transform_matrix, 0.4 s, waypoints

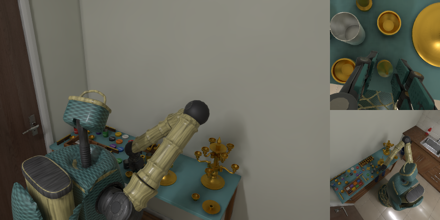R 449 77 51, 28 4 -96, 11 -99 -1, 36. Camera -463 -869 1174, 68 57 -46, 66 -75 4
matrix: 0.952 0.112 0.284 0.449 0.106 -0.994 0.037 0.077 0.286 -0.005 -0.958 0.051; gripper: 0.036

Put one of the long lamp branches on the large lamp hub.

matrix: 0.952 0.111 0.286 0.432 0.105 -0.994 0.036 0.077 0.288 -0.004 -0.958 0.136
